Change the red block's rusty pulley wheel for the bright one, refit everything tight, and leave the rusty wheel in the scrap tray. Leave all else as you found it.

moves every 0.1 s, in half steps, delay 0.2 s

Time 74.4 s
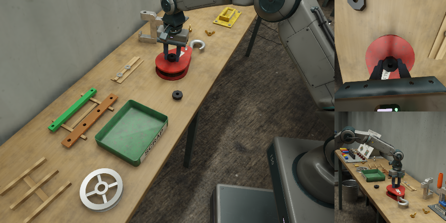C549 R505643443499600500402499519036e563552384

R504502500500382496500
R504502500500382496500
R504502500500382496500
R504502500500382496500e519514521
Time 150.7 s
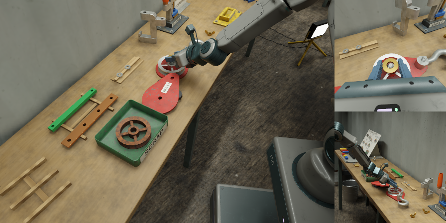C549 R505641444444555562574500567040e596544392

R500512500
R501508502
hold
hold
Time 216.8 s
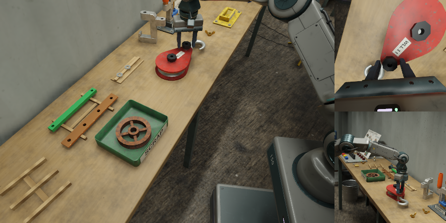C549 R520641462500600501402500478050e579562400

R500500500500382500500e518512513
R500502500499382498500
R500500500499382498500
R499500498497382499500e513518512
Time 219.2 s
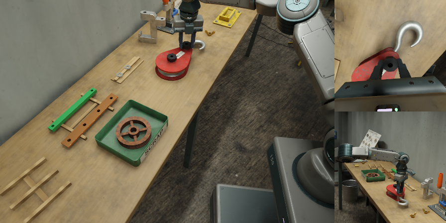C549 R520641462500600500600500502036e588573408

R500498500503618501500
R500498500503618501500
R500498500503618501500e492484490
R500498500504618500500
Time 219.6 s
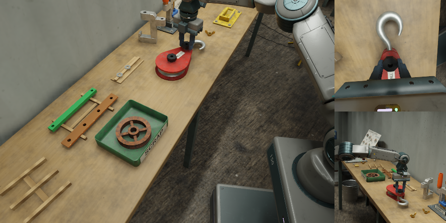C549 R520641462500600499574499432036e587570406

R500498500504620500500
R500498500504620500500
R500496500504618500500e491482488
R500496500504618500500
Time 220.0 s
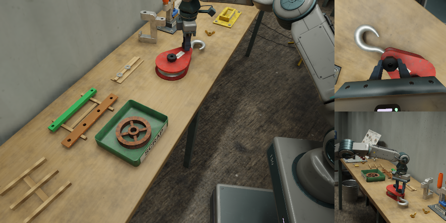C549 R520641462500600499499499400036e584568404

R500496500504618500500
R499496498504618499500
R499496498504618499500e484484487
R499496498504618499500
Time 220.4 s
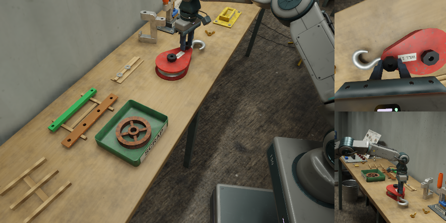C549 R520641462499600499425499434036e582565402

R499496498504618499500
R499496498502618499500
R499494498502618499500
R497494499502618499500e482492487
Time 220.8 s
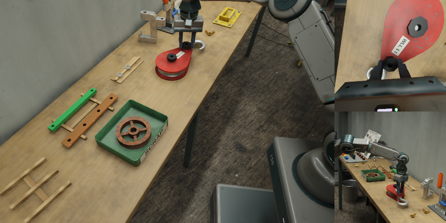C549 R520641462500600500401500511036e579562399

R497494499503618501500
R497494499503618501500
R497494499503618501500
R497494499503618501500
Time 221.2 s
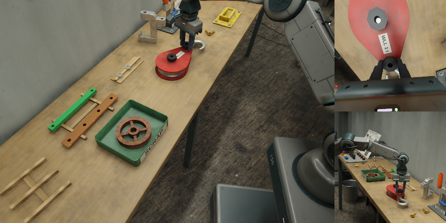C549 R521642462500600499441501581036e575560397

R496494500504618500500e482492486
R496494500504618500500
R496494500504598500500
R497492499504562500500
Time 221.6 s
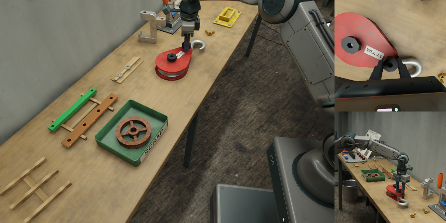C549 R521642462500600499520501598036e571559394

R497492499504528500500
hold
hold
R497492499502500499514
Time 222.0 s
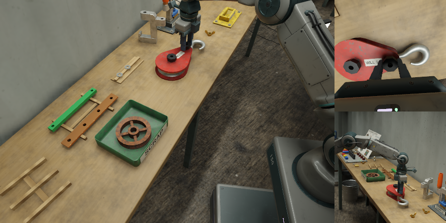C549 R521642462500600499564501577036e568559393

hold
hold
hold
R500502500502492499500
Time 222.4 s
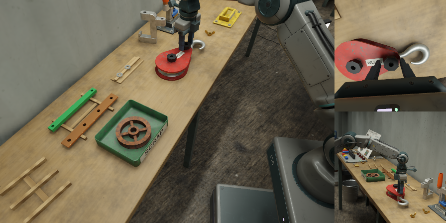C549 R520641462500600499565501576050e568559392

R500500500500452500500
R501500502500410500500
R503502503499388498500e523506517
R502502499499382498500
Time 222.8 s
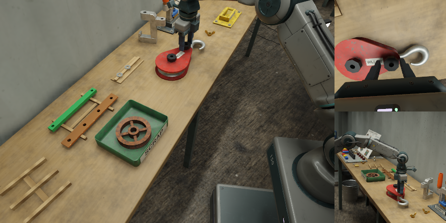C549 R520641462500600500555500584050e568558392

R499500498497382499500
R499500498497382499500
R500502500499382498500
R502502499499382498500e523508515
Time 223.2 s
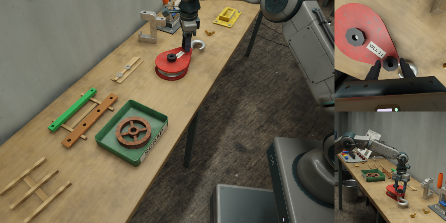C549 R520641462500600500477500597050e573559395

R502500499499382498500
R502500499497382499500
R500500500497382499500
R500500500499382498500e519514516
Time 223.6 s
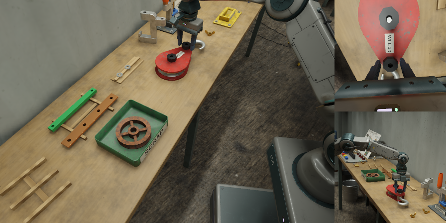C549 R520641462500600500413500549050e577561398

R500500500499382498500
R500500500499382498500
R500500500497382499500
R500502500497382499500
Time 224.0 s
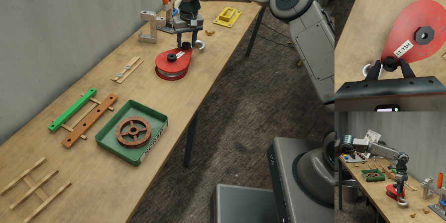C549 R520641462500600500405500468050e580563401

R500502500497382499500e518516513
R500500500500382500500
R503500501500382500500
R500500500499382498500e512516510
